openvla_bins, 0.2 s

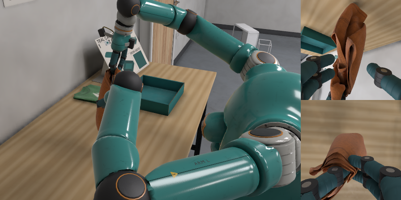R -126 -108 997, -25 78 58, 27 -52 81, 0, tips 0 -8 146, 12 4 147, -12 6 147. L -104 11 875, -22 19 96, -96 15 -24, 45, tips 0 32 146, 12 -31 147, -12 -31 147. Base. Camera 1548, 3 -87 -48

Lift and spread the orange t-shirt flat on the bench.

128 129 128 128 133 131 0 128 128 128 128 128 128 128 128 128 128 129 130 131 126 127 91 128 128 128 128 128 128 128 128 128 128 128 128
